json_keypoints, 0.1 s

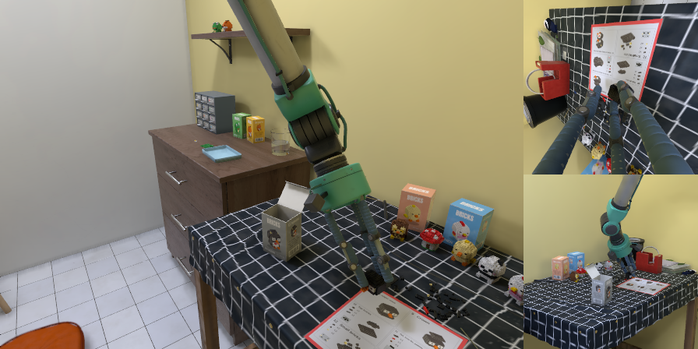R 775 304 81, 43 -39 -81, -90 -25 -36, 37. Camera 658 -194 464, -17 91 -37, 98 18 -1
{"arm": {"points": [723.1, 350.9, 178.3, 800.4, 311.0, 90.9, 748.8, 296.8, 70.5]}}

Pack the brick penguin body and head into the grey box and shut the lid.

{"arm": {"points": [690.3, 370.8, 212.4, 761.3, 329.1, 121.7, 716.3, 327.2, 100.9]}}
